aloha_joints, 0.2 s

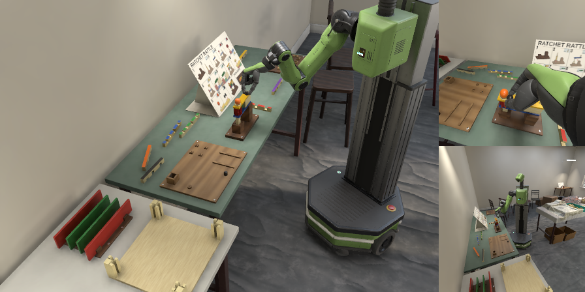R joints 19 22 130 -107 75, 526 -281 207, 47 23 -85, 45 -89 1, 4, tips 16 33 125, 16 59 126, 7 45 62, -10 43 56. Torso joints 661. Base. Camera 1490 984 1131, -43 -67 -61, -82 57 -5
[0.332, 0.392, 2.268, -1.863, 1.300, 0.04, 0.016, 0.033, 0.125, 0.016, 0.059, 0.126, 0.007, 0.045, 0.062, -0.010, 0.043, 0.056, 0.661, 0.000, 0.000, 0.000]

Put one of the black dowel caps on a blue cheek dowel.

[0.334, 0.389, 2.266, -1.863, 1.298, 0.00, 0.017, 0.042, 0.122, 0.017, 0.050, 0.122, 0.007, 0.045, 0.062, -0.010, 0.042, 0.056, 0.661, 0.000, 0.000, -0.071]
